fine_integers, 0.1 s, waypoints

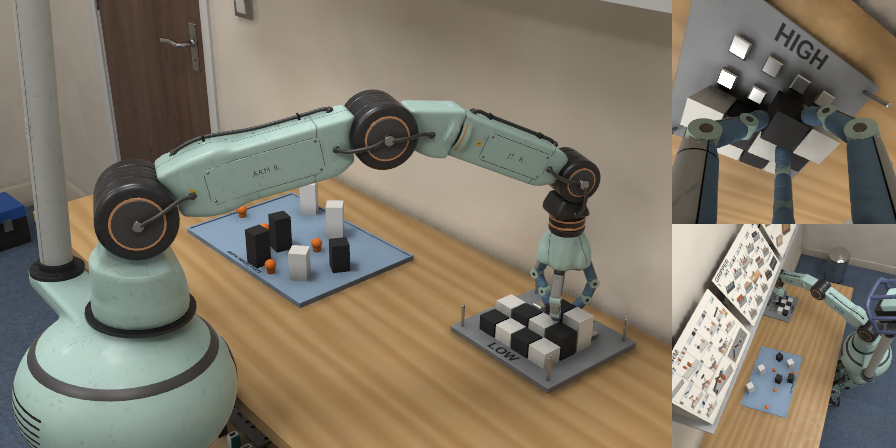R 636 -274 75, 2 -1 -100, -2 -100 1, 40, tips 0 -26 145, 26 13 146, -25 13 146. Base. Camera -468 -1102 897, 54 72 -44, 79 -61 -3
63559,-27380,7506,31300,-298,243,3976,0,-2591,14500,2627,1347,14614,-2508,1291,14599,0,0,0

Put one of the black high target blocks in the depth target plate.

63569,-27390,7488,31301,-299,239,4478,0,-2993,14499,2708,1427,14595,-2597,1375,14582,-7,14,-7
